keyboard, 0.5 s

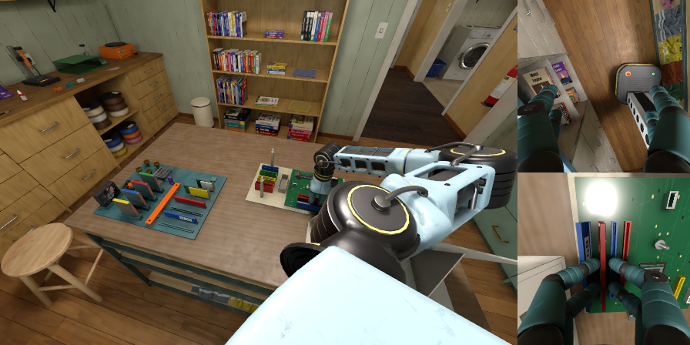R 219 599 471, 3 100 4, 27 -5 96, 10, tips 19 -12 130, 19 14 131, -19 14 131, -19 -12 130. L -409 426 -232, 0 100 0, 58 0 82, 112, tips 19 66 131, 19 -66 131, -19 -66 131, -19 66 131. Base. Head -55 44. Camera 658, 0 70 72, 100 0 0

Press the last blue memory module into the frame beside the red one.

R> a109 r21 s13 k1 q1 z6 thumb 0 -1 2 index 0 1 0 middle 0 1 0 ring 0 -1 -1
